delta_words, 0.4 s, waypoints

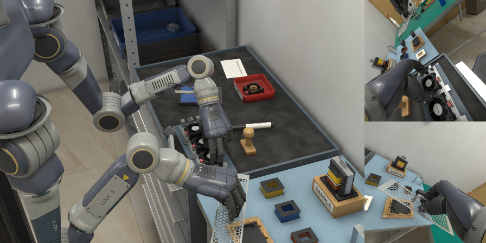R 65 776 719, 34 94 -4, 94 -34 -10, 0, tips 15 48 121, 21 53 126, 5 48 123, -13 48 121, -29 50 110. L 31 885 1023, -1 100 -3, -30 2 95, 59, tips 15 -11 124, 24 -84 125, 7 -85 126, -10 -40 66, -22 -39 59. Base. Camera 928, -3 60 80, 100 6 0

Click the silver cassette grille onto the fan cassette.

R left 7 down 3 away 51 ccw 4 tipright 1t506531480i498475487m500493496r501498499l502500500 L left 3 up 60 away 13 ccw 2 tipright 3 open 17t500511500i500490500m499491499r500500501l500500501 B500500500
